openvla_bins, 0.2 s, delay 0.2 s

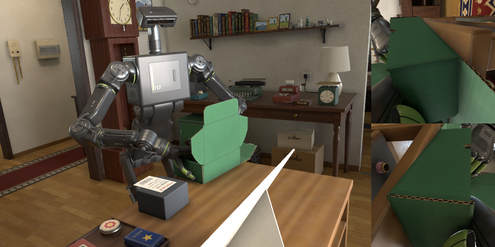R 41 189 1131, 58 74 -33, 71 -27 65, 9, tips 14 26 123, 19 49 120, 5 52 121, -12 55 120, -28 59 109. L 185 141 1271, 53 72 -45, 78 -20 60, 0, tips 15 -38 123, 21 -50 125, 4 -50 124, -12 -48 122, -28 -48 109. Base. Camera 490, -7 -97 -25

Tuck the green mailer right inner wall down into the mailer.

128 122 126 128 128 128 65 128 127 129 128 128 128 128 129 129 128 131 129 129 129 128 128 128 128 128 128 128 1 128 128 128 128 128 128 128 128 128 128 128 128 128 128 128 128 128 128
